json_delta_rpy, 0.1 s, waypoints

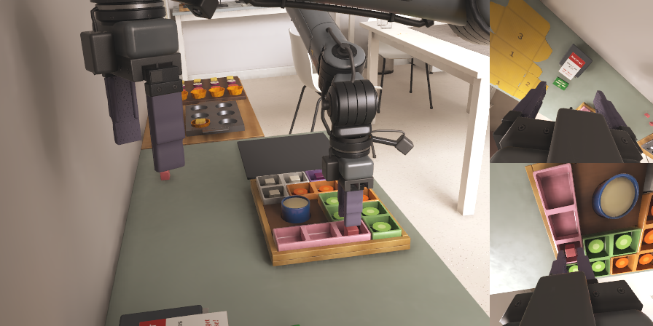R 34 17 63, -1 0 -100, -27 -96 0, 24. L 394 187 337, 5 4 -100, 22 -98 -3, 94. Base. Camera 462 658 517, -32 -86 -41, -93 37 -7

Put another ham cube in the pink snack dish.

{"right": {"position": {"x": 20.8, "y": -41.0, "z": 32.1}, "rotation": {"roll": 0.1, "pitch": -0.1, "yaw": 0.4}, "grip": 0.33}, "left": {"position": {"x": -0.3, "y": -0.2, "z": -0.3}}, "base": {"forward": 0.6, "left": 0.2, "turn_left": 0.0}}
